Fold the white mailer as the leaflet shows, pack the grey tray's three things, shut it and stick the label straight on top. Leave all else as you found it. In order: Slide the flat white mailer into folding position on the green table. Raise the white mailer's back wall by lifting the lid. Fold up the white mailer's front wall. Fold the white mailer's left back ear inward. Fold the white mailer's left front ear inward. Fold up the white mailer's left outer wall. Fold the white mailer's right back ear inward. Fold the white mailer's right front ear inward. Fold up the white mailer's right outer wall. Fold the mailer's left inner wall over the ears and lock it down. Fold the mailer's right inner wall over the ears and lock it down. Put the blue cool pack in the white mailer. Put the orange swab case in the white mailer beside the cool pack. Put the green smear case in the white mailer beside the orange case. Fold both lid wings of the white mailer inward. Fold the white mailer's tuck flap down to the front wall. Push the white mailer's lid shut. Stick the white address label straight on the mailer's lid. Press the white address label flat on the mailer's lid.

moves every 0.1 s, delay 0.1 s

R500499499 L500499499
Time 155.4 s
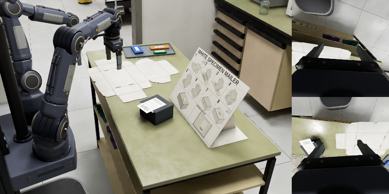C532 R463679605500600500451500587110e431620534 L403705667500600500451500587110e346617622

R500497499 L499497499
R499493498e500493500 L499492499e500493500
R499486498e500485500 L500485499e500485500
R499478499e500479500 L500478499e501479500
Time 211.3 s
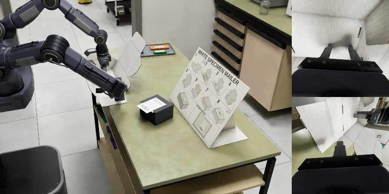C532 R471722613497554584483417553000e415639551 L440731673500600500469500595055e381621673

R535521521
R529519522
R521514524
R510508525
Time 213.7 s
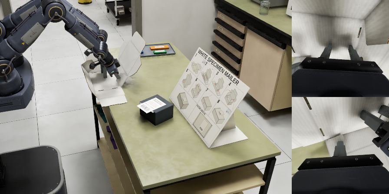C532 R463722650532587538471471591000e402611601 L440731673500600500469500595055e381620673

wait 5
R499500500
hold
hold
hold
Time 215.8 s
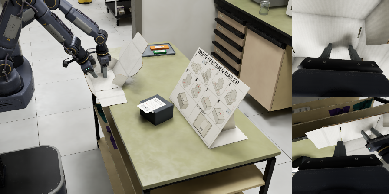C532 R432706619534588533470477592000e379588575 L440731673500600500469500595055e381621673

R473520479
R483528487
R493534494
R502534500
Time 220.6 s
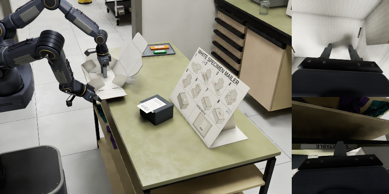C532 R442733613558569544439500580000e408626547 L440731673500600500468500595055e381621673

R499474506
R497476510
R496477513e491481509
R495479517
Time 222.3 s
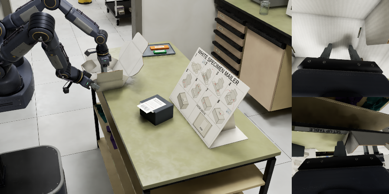C532 R438721616557568545438500579000e402614549 L440731673500600500467500595055e381621673

R481502486496493503510
R485491494491488506500
R490483500487483509517
R495475506485479511500
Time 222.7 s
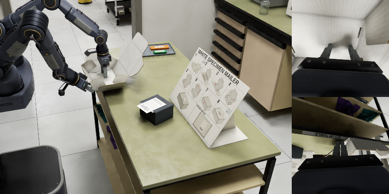C532 R432719612544578545426503567017e394605550 L440731673500600500467500595055e381621673

R497471508484477513508
R498468509483476513500
R499470510483475512517
R504476511483475509500
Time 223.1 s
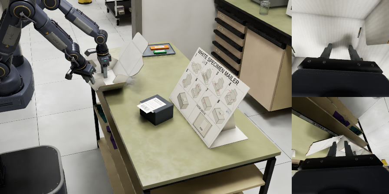C532 R431706616515592535407501538039e384592563 L440731673500600500467500595055e381621673

R511484514483474506532
R520493520484473503500
R527500525485472500540
R531505527487473497531
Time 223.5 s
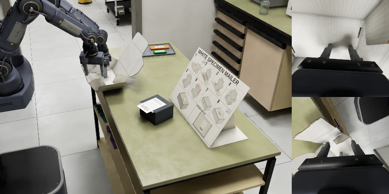C532 R439702623501599516400501500084e391596575 L440731673500600500467500595055e381621673

R531507526488475496526
R525509521491480497500
R517512515494486498500
R509514507497493498500
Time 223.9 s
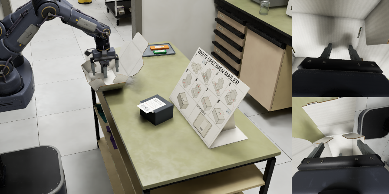C532 R450706632502600502405502470110e400605587 L440731673500600500467500595055e381620673

R503515503499497499500
R500514500
R499512500500500500482
R499508500
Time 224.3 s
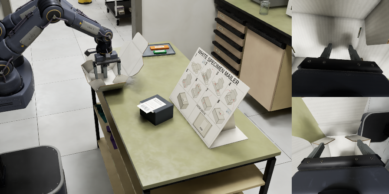C532 R451711633502600501406503467109e402608589 L440731673501600500467500595055e381621673

R498509499500500500464 L497507501
R497510499 L497487501
R497510499500501500463 L497463501500501500500
R496510498499501501500 L497445501500500498500
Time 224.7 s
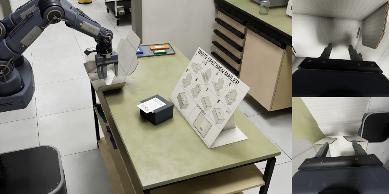C532 R451713633502600501406503467063e402608590 L440725674500600500468500595055e378616674

R496509498499500502475 L492448503500499497489
R496510499499500504500 L482459508501499493500
R497509499499501505483 L472471511501499488474
R497511499498501507500 L461484515501499483500
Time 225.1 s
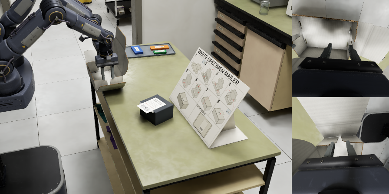C532 R450715633497600499406497467024e404610591 L433707676511599501467503594055e365600676

R499510500498500507500 L454492519502498479460
R499510500498500505500 L449496521502498478460
L450498520502499478460
L454502522502501479461
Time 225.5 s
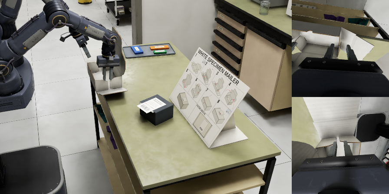C532 R449716632490599496406489467022e406614592 L413704685541591504467511594025e345587680

L460507523504504480500
L470518529507509482500
R500508500501500500500 L481529532510514484500
L490537534511518486500
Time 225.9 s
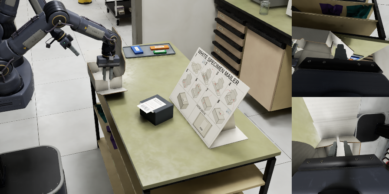C532 R449716632490599496406489467022e406614592 L400711697564577505482509598000e349590689

L494537531511518487500
L497524519507512492500
L499508506
hold
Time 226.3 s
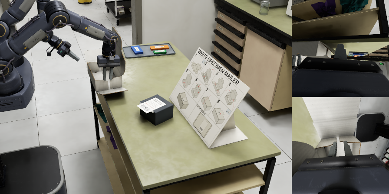C532 R450716633489599496406489467021e407614592 L398722705573568500500500600000e364604700

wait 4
L500499500
hold
hold
hold
L510502503
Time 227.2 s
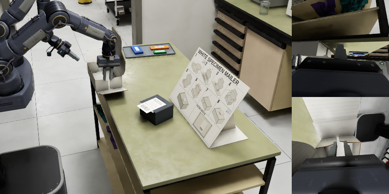C532 R450716633490599496406489467021e407614592 L399722705573569500500500600000e363604700

L521504506
L525504507
L522501503
L518495497
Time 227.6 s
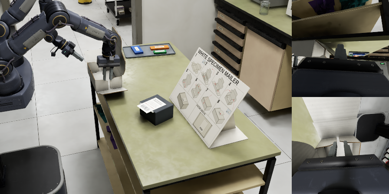C532 R450716633489599496406489467021e407614592 L407723707573569500500500600000e365605699

L515490489
L512485482500500499500
L510483476
L509483473
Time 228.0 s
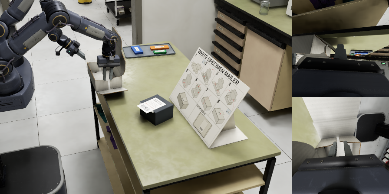C532 R450716633490599496406489467021e407614592 L413719702573568500500500600000e362601693

L509484472
L508485473
L508484475500502500500e490488478
L506481480500505499500e485487489
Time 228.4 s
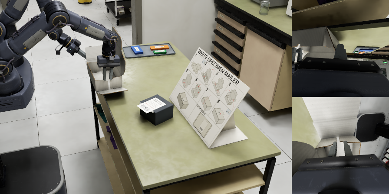C532 R450716632490599496406489467021e407614592 L417712691573568500500500600000e358595684

L505478487500506498500e480486503
L507477494500505499500
L511477501499503501500
L518481506499496505500
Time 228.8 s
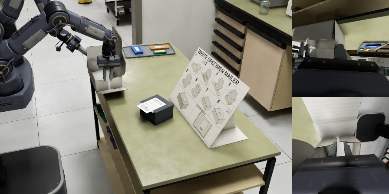C532 R450716632490599496406489467021e407614592 L420704686574567495507500600000e349590686

L525487510499489509500
L530491509499483511500
L531493509499480512500
L533493509499479513500
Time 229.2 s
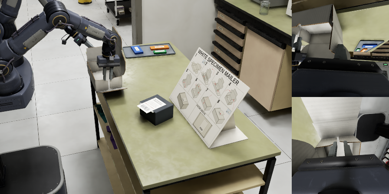C532 R450716633490599496406489467021e407614592 L430698691564577506489502599000e350589680

L530494508499480512521
L521500498499487508500
L511508488500495503540
L505515485
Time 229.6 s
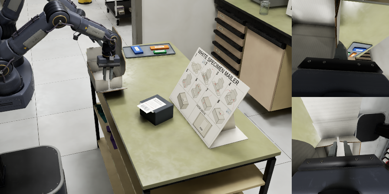C532 R450716633490599497406489467021e406614592 L441697691550585517467500594000e357594670

L504518487500500499540
L503521489500500500536
L502522491500501500524
L502522492
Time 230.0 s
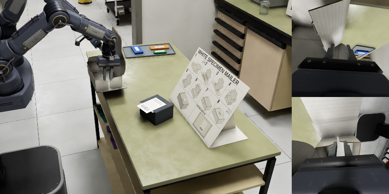C532 R450716633490599497406489467021e406614592 L443705687550585518466500594052e362598665

L501521493
L500519495
L500517497
L500517499
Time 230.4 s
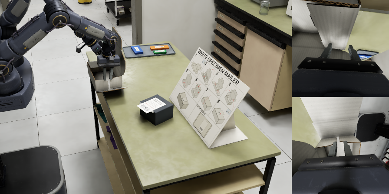C532 R450716633490599497406489467021e406614592 L444713684550585517467500594054e367603662

L500517500500500500496
L499516501
L498516503500500500479
L497514505
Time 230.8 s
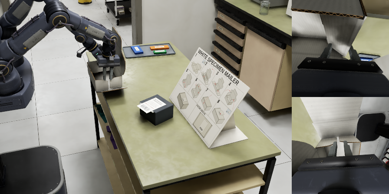C532 R450716633490599497406489467021e406614592 L444720684551585517467501595051e371607662

L496511507501500501460
L496506507500500501466
L497502507
L497501507501500501500
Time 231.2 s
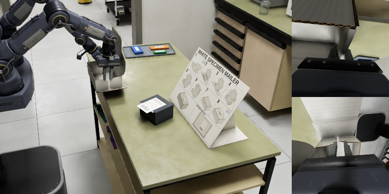C532 R450716633490599497406489467021e407614592 L443723687551585516467502594022e372608666

L497499506
hold
hold
hold
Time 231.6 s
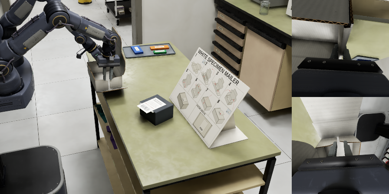C532 R450716633490599497406489467021e407614592 L442722688551585516467502594009e372607666

hold
L499507500501500500497
L499514500
L499520500
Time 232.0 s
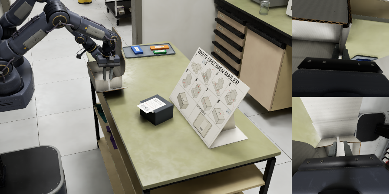C532 R450716633490599497406489467021e407614592 L442722688551584518467500594009e372608664

L499526500500500501508
L499530501499500501500
L500522501
L500517501
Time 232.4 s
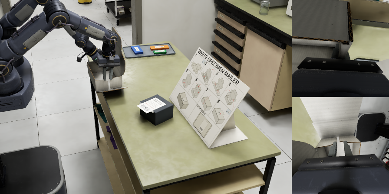C532 R450716633490599497406490467021e407614592 L442728688549585517467500594010e375612665

hold
hold
hold
R500496499 L501511501501500497490
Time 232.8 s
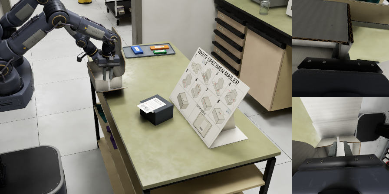C532 R450716633490599497406490467021e407614592 L442729688548586517467500594010e375612666

R500484499 L501507501
R500474500 L501502501
R498470500501502499497 L503499502
R494480499504512498500 L510497508
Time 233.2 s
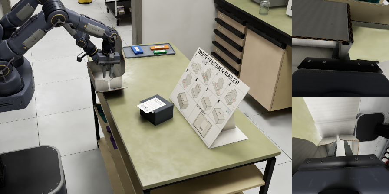C532 R450709632490599497406489468023e404610590 L442729688548586517467500594010e374611665

R489492498508523497494 L517497514
R488499496510529496500 L522498519501501499500
R488499496511530495497 L525498521
R489499497511530496500 L527499523
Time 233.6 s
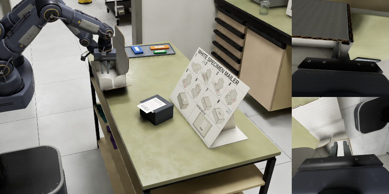C532 R446705631496599510400496498014e398602583 L449728694550585517468500595009e377614672

R489499496511531496496 L528500523
R489499496511530496500 L525501521
R489499496511529496500 L522501519
R489499496511529496500 L514501512
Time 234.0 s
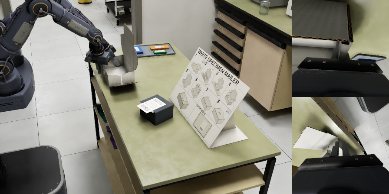C532 R442705630510596525409499541010e390595578 L461728703549585517468500595009e381620682

R490499495510530495497 L505501504
R490499494510530495500
R491499494510529496495
R493500494510527496500
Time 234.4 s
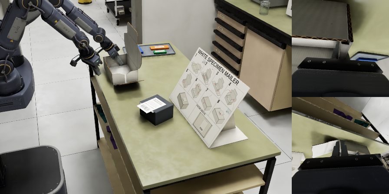C532 R438705627529591531435495576000e382590580 L463728705549585517468500595009e381621683

R495503493510524494500
R503510489508516492500
R513517485506507490500
R525527481504498488500 L499501500501501499500
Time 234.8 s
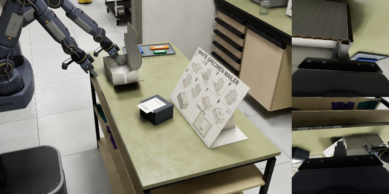C532 R438707624546583531458489590000e383591582 L463728705549585517468500595009e381621684

R533533480502490486500
R538536479500485484500
R535534480500485485500
R521521488500490490500
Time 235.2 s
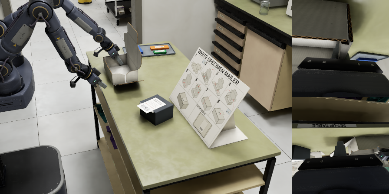C532 R452722615557572541444497583000e403608569 L463728705549586517468500595009e381621684

hold
hold
R499499500
hold
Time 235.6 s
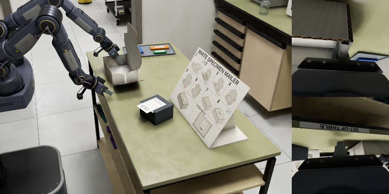C532 R456725613558568544439500580000e405611567 L463728705549585517468500595009e381621684

R501500501
R510499505
R519498508
R523496510
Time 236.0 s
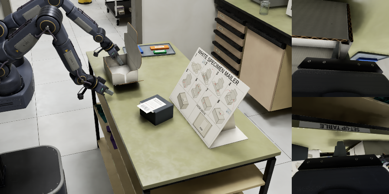C532 R459725614558568544439500580000e406612568 L463728705549585517468500595009e381621684

R520494512
R514490516
R506487518
R499484522
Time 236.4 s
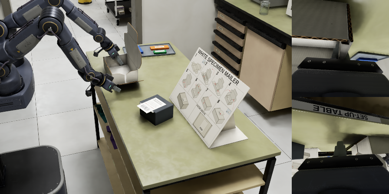C532 R467722620558568544439500580000e406612571 L463728705549585517468500595009e381621684

R494483525
R490483527500499500500
R490484528
R490484527500499500500
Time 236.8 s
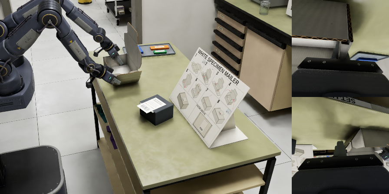C532 R464716630558568545439500579000e402606580 L463728705549585517468500595009e381621684

R491485525499497501500
R492484521496493503500
R494483516494488505500
R497481510492482507500
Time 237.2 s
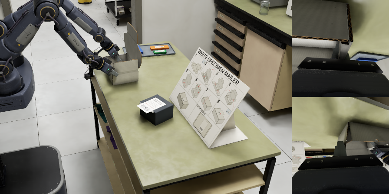C532 R461710640552572546433501575000e398602581 L463728705549585516468500595009e381621684

R501481502491480508500
R507480499492486507500
R512483502493495507500
R517488508495508505500
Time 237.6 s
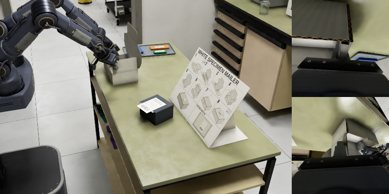C532 R463702641534582547418501558000e401607568 L463728705549585517468500595009e381621684

R524491510498520503500
R527492511499527501500
R529493511500530500500
R530493512500532499500
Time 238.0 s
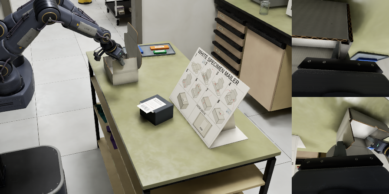C532 R473698645541585533438499579000e399604587 L463728705549586517468500595009e381621684

R527494511500529499521
R515500514500519499500
R501508516500508500540
R495514515
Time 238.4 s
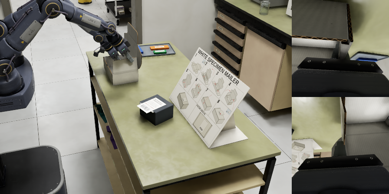C532 R482698651550585517468499595000e397607603 L463728705549586517468500595009e381621684

R495517512500500500540
R495523510500499500540
R495524508500499499532
R496523507
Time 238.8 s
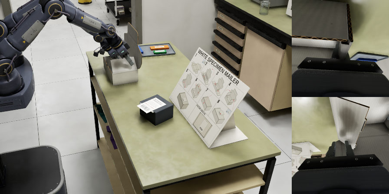C532 R481705655550585517469499595043e398611609 L463728705548586517468500595009e381621684

R496521507
R497519505
R497518502
R498517500
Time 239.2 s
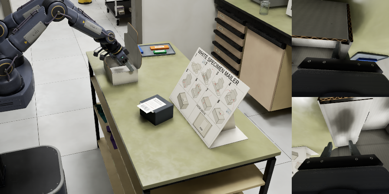C532 R480714658551584517468500595054e399616613 L463728705549586517468500595009e381621684

R499517499499500501496
R500516498
R500516497500500500480
R501513494
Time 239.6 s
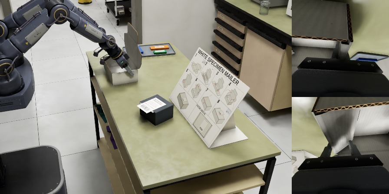C532 R480721658550585517468500595054e401620615 L463728705548586517468500595009e381621684

R501510491500500500460
R501505492500500500490
R501501493500500500490
R501500493499500500490
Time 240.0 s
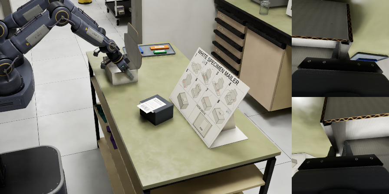C532 R481723655550585518468498595022e403620613 L463729706548586517468500595009e381621684

R501498494498500500490
R501498496497500500490
R500499497497500499490
R500500498497500499491
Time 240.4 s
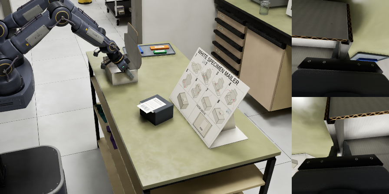C532 R481723654549585519468498595016e403620612 L463728705548586516468500595009e381621684

R500500499498500499492
R500501499498500500493
R499501500499500500495
hold
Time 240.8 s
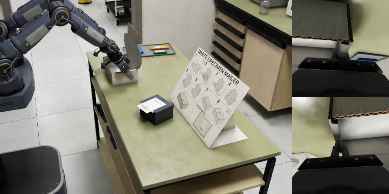C532 R481723653550585517468500595009e403620613 L463729705548586516468500595009e381621684

hold
R499507501500500500508
R499513501
R499519500
R499525500
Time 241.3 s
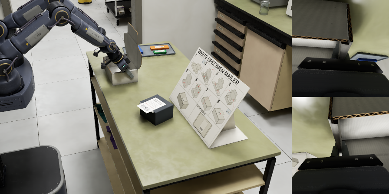C532 R481723654550585517468500595009e403621613 L463729705548586517468499595009e381622684

R499530500
R499520500
R498518500
R499517500
